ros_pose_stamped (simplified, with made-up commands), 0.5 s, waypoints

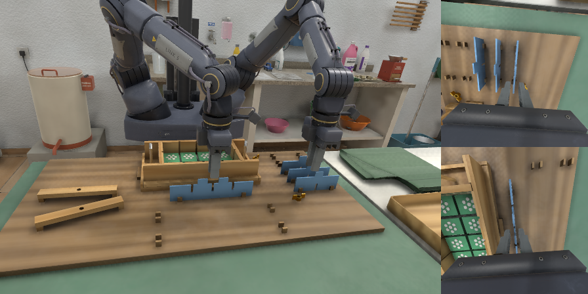R 537 24 99, 0 0 -100, 100 1 0, 17. L 532 303 102, 0 0 -100, 100 0 0, 17. Base. Camera 1114 -108 452, -87 22 -43, 21 98 7
right_pose: {position: {x: 0.5367, y: 0.0243, z: 0.0989}, orientation: {x: 0.705, y: 0.709, z: 0.000, w: 0.001}}
right_gripper: {position: 0.0174}
left_pose: {position: {x: 0.5319, y: 0.3028, z: 0.1017}, orientation: {x: -0.709, y: -0.706, z: 0.001, w: 0.001}}
left_gripper: {position: 0.0171}
base: {forward: 0.0000, left: 0.0000, turn_left: 0.000}

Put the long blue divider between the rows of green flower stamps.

right_pose: {position: {x: 0.5365, y: 0.0235, z: 0.0616}, orientation: {x: 0.705, y: 0.709, z: 0.000, w: 0.001}}
left_pose: {position: {x: 0.5321, y: 0.3028, z: 0.1017}, orientation: {x: -0.709, y: -0.706, z: 0.001, w: 0.001}}
base: {forward: 0.0000, left: 0.0001, turn_left: 0.000}
